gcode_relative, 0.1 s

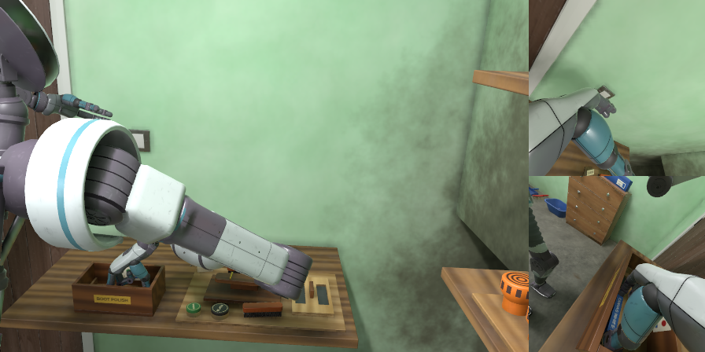R 467 -34 46, 1 -11 -99, -11 99 -11, 53, tips 22 8 153, 21 108 155, 9 56 79. L 708 157 558, 15 -97 -20, -92 -21 34, 119, tips 21 13 152, 30 -130 154, 6 -130 154. Camera -679 -621 811, 94 15 -29, 17 -98 3

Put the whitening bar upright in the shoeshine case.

T1 G91 G1 X0.0 Y0.0 Z0.0 A0.0 B0.0 C0.0 S54.5
T1 M100 (thumb) 0.0 -0.9 0.0
